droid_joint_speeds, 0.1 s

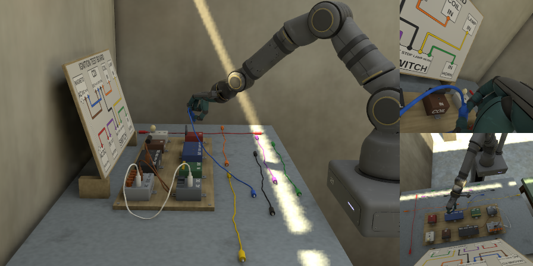R joints 40 35 0 95 -9 -7 23, 537 -370 147, 38 -10 -92, 59 -74 32, 3, tips 15 27 90, 15 48 92, 6 37 53. Torso joints 521. Base. Camera 500 1036 470, 1 -97 -26, -100 -1 1

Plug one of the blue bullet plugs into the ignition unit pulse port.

[-0.34, 0.12, -0.09, -0.13, 0.54, 0.11, 0.38, 1.00, 0.000, 0.000, 0.000, 0.000, 0.000, 0.000, 0.000, 0.000, 0.000, 0.000, 0.000, 0.000, 0.00]
